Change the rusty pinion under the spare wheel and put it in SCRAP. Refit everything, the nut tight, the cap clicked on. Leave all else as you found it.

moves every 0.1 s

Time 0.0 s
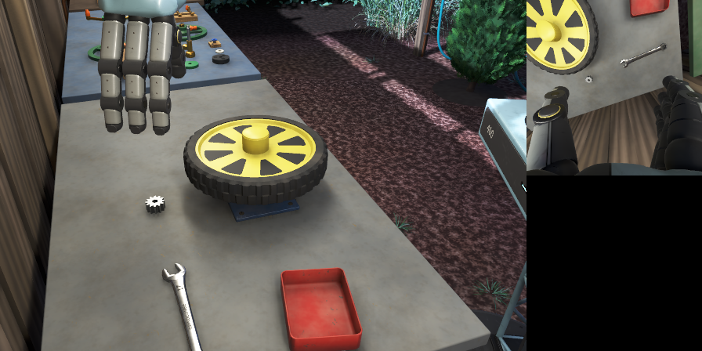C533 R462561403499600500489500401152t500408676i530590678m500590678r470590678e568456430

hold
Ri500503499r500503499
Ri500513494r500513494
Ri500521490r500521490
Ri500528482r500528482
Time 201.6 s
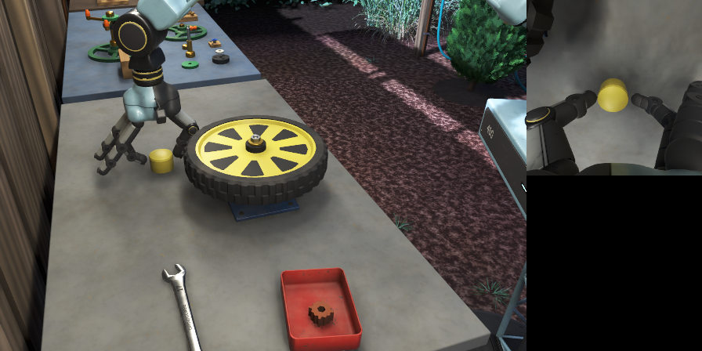C533 R440631474500600500406500466055t500460664i530622660m500538666r470624657e531494457

Rm500495494
Rt500501497m500495496
Rt500501497m500495499
Rt500503497
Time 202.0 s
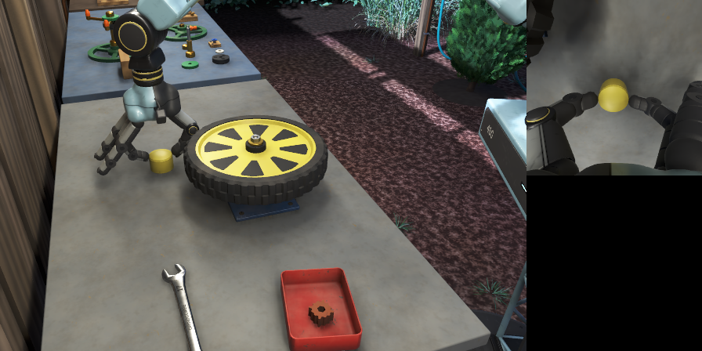C533 R440631474500600500406500466047t500462659i530622660m500533660r470624657e531494457

Rt500504499m500495500
Rt500505502i500501499m500491497r500499501
Rt500511500i500498502m500482492r500495504
Rt500517496i500494505m500474487r500491507
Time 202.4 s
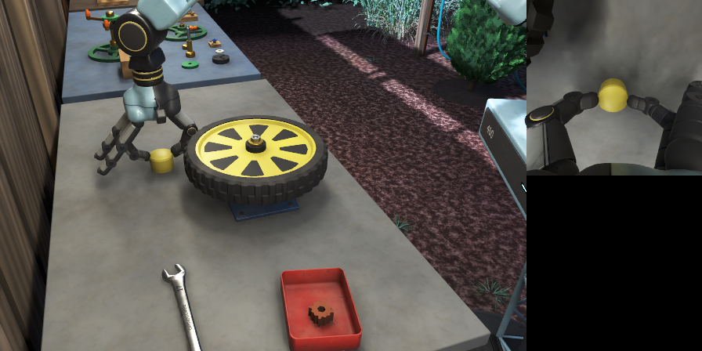C533 R440631474500600500406500466043t500463660i530621660m500530660r470623658e531494457

Ri500492506m500476488r500492507
Rt500517491i500491507m500475488r500492506
R500500500i500494505r500492506
R500497500i500497502r500492505
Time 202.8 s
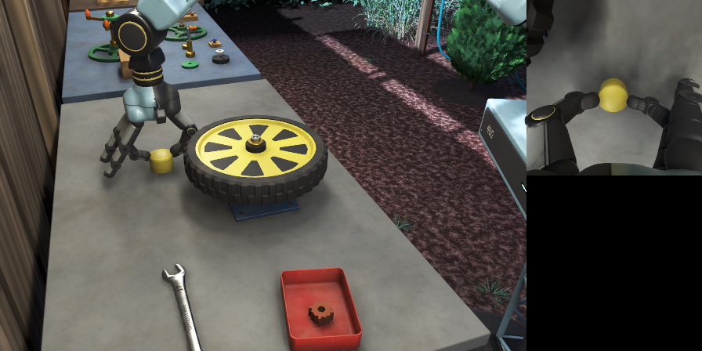C533 R440631474500600500406500466042t500465659i530610669m500530660r470613667e531494457

R500491500m500474487r500492505
R500482500i500498501r500492505
R501471499i500497502r500492505
R506460497
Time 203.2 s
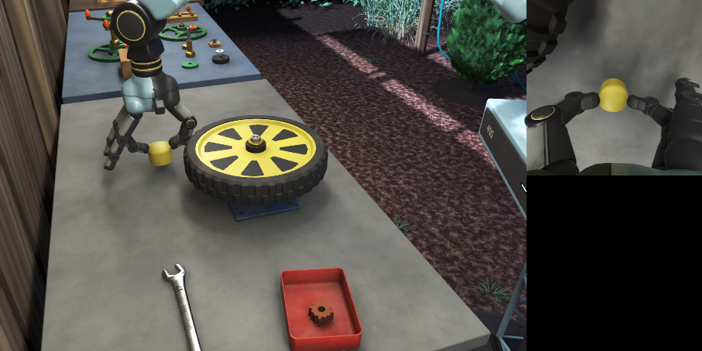C533 R440624474500600500406500466042t500465659i530607671m500530660r470603673e533490456

R513449494i500496502
R523445490i500498501
R532448485
R541457481i500497501
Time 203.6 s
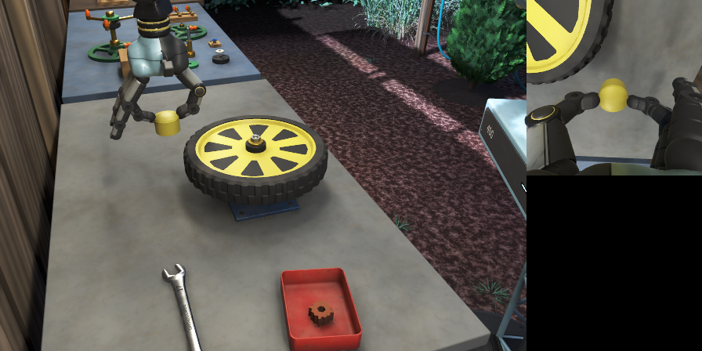C533 R448603470499600501406499465042t500465659i530604672m500530660r470600675e546475452

R547465477499500499500
R552474475
R555481474i500496502
R557488474i500495502
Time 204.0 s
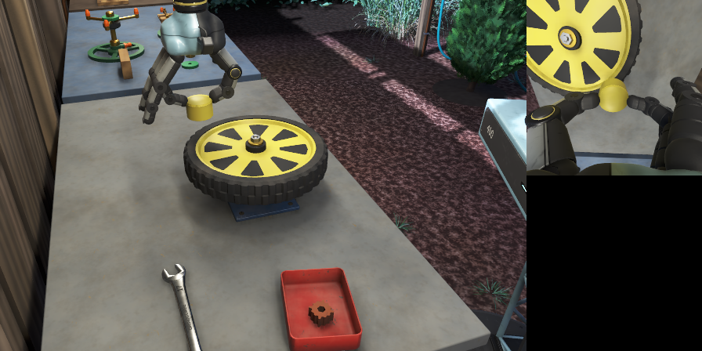C533 R469592460499600500406499465042t500465659i530600674m500530660r470600675e564460446

R557494474
R553502476
R545510479i500498501
R530516486
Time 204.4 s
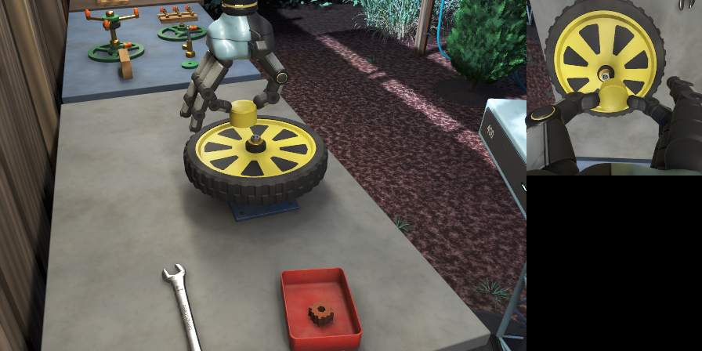C533 R490592451499600500406499465042t500465659i530596676m500530660r470600675e579451440

R514520493
R503517498
hold
hold
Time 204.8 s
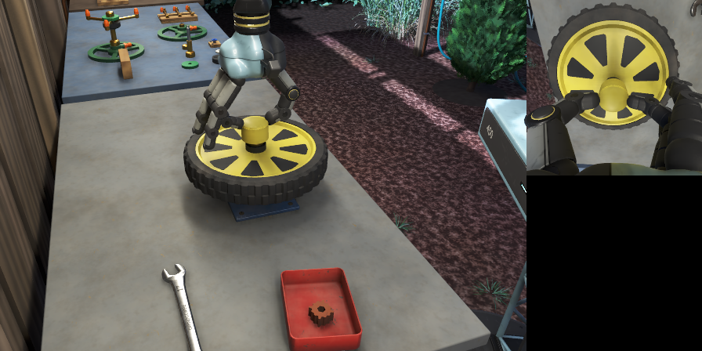C533 R493599449500600500406500465042t500465659i530595676m500530660r470600675e577452440

hold
hold
hold
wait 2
R501505501
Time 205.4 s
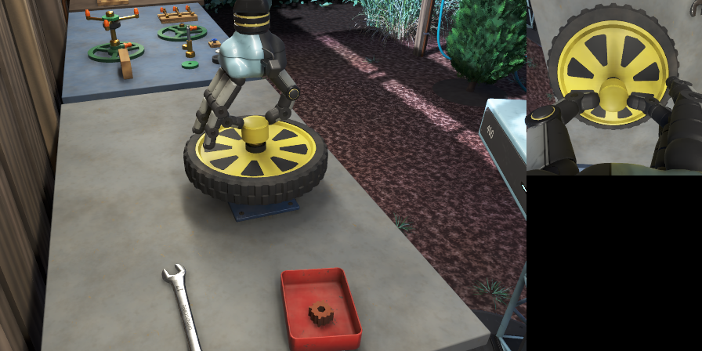C533 R493598449500600500406500465042t500465659i530595676m500530660r470600675e577452440

R501509501
R501512500
R500511500
R500507500
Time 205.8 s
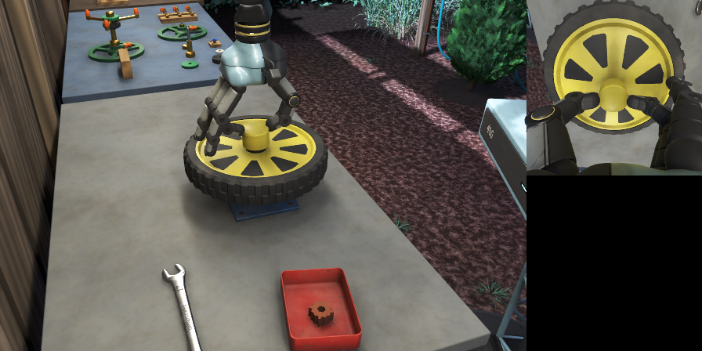C533 R494602449500600500406500465042t500465659i530595676m500530660r470600675e575453441

hold
R500500500
hold
hold
R500504500
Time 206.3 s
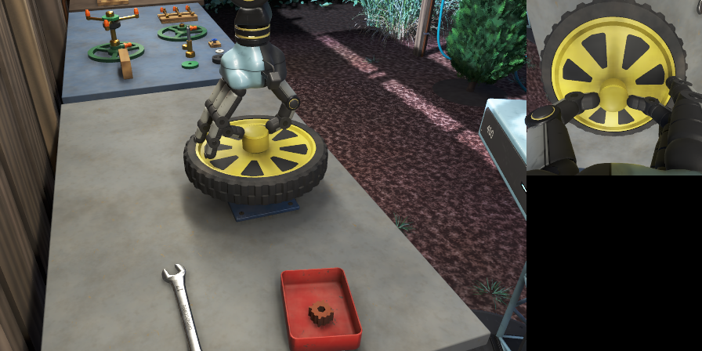C533 R493603449500600500406500465042t500465659i530595676m500530660r470600675e574453441

R500508500
R500511500
R501513501
R501516501
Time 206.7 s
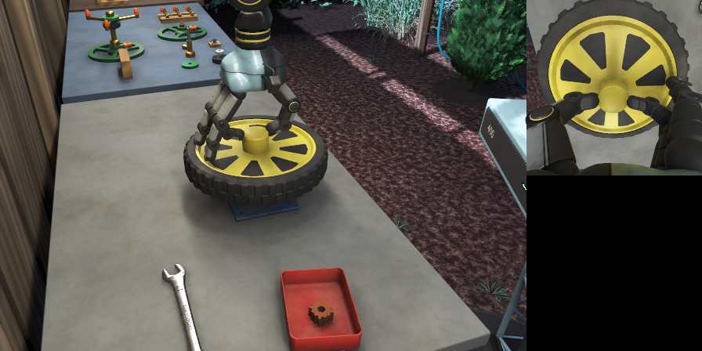C533 R493605449500600500406500465043t500464658i530595676m500530658r470600675e573454441

R501518501
R501517501
Rt500517496m500475492
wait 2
R501511501
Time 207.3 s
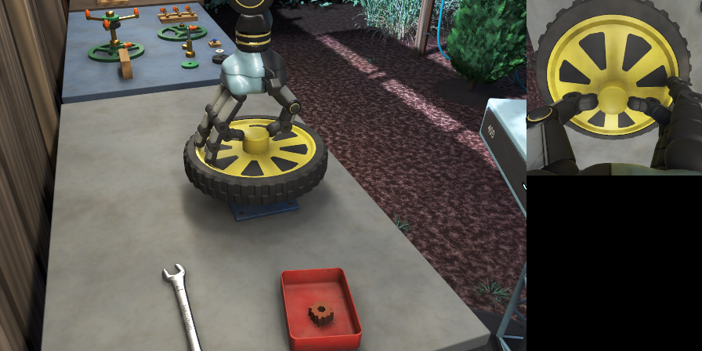C533 R493606449499600500406499465044t500463656i530595676m500530656r470600675e572454441

R501506501
R501501501
R501498501
R500498501m500474490
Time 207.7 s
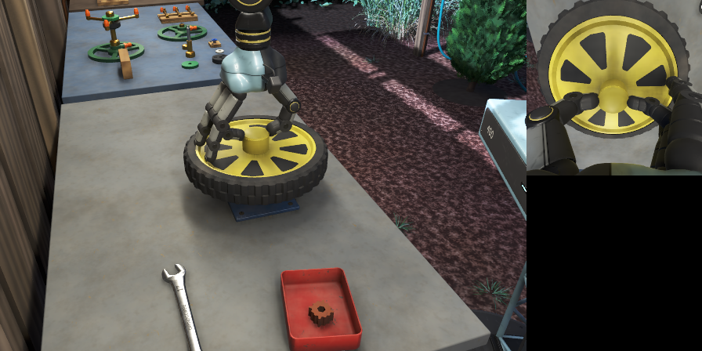C533 R493605449500600500406500465043t500464658i530595676m500530659r470600675e574454441

hold
hold
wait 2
R501500500
R501499500t500516493m500474487
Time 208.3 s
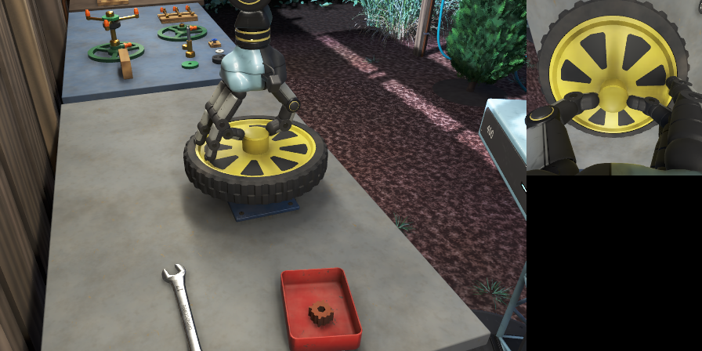C533 R493604449500600500406500465042t500464658i530595676m500530659r470600675e574454441

hold
R500499501
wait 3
R500500500t500508497m500486495
R500501500t500501500m500499500
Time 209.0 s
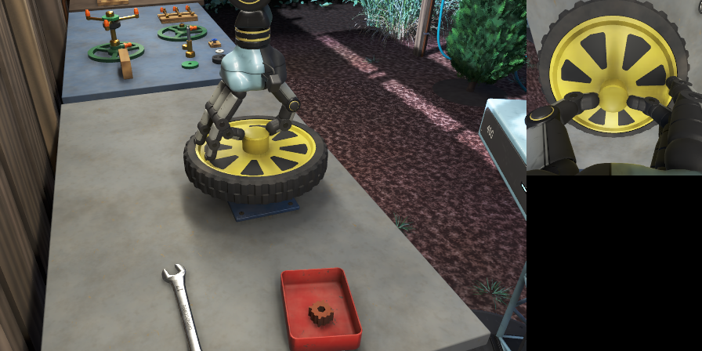C533 R493604449500600500406500465042t500464658i530595676m500530659r470600675e574454441

Rt500500501m500500501
R501502500m500501500
Rt500500501
R500501501t500500502m500501500
R500497501t500493509i500502499m500505503r500502499
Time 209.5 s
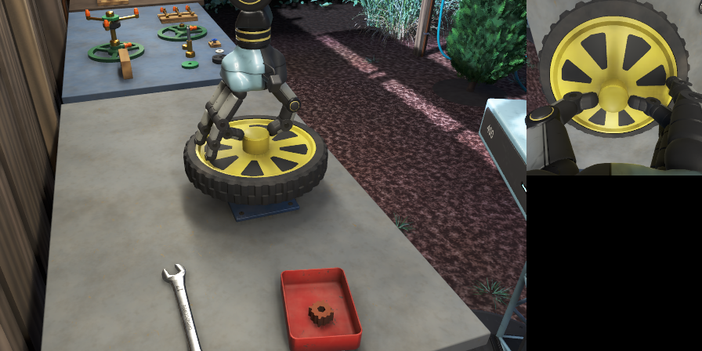C533 R494604449500600500406500465046t500463660i530595676m500532660r470600675e574453441

R500492500t500491513i500515492m500508511r500513492
R500487500t500490514i500517491m500515518r500514491
R499482500t500493509i500520488m500507513r500513491
R499473500t500497505i500516489m500506508r500511491
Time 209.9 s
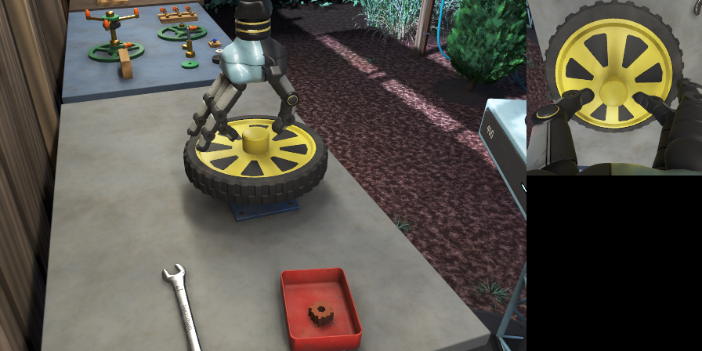C533 R494600449500600500406500465071t500452674i530611668m500546676r470612667e577452440

R500464500t500500502i500513490r500511491
R500456499t500501500i500508493r500509492
R500454500t500502499i500504496m500500501r500506495
R499458500i500503497
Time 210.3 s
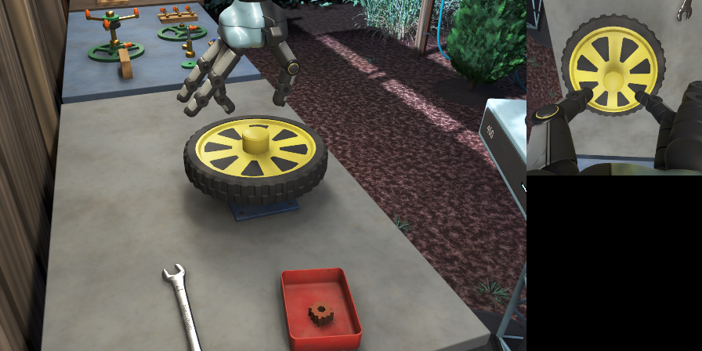C533 R493583449500600500406500465073t500451676i530621660m500547678r470623658e587448438

R500467500t500500499i500505496
R500481500
Rt500499500
Ri500501499
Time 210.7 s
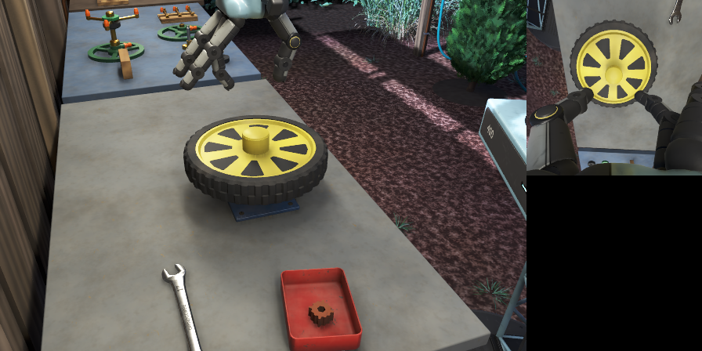C533 R494574449500600500406500465072t500451676i530625657m500547678r470624657e591446437

hold
hold
hold
hold
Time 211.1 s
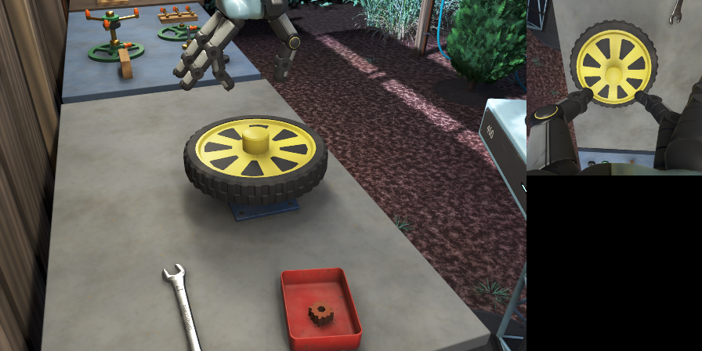C533 R494574449500600500406500465072t500451676i530625657m500547678r470624657e591446437

hold
hold
hold
hold
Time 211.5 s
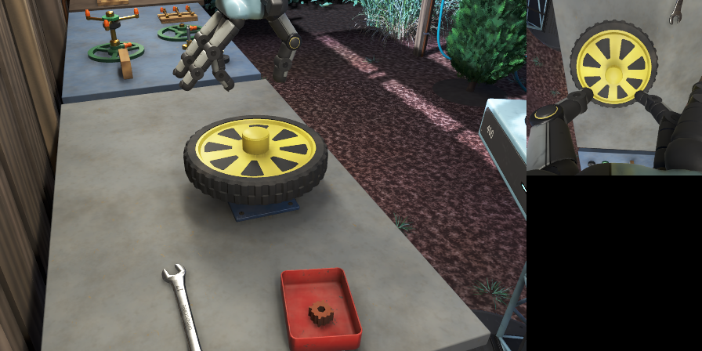C533 R494574449500600500406500465072t500451676i530625657m500547678r470624657e591446437

done
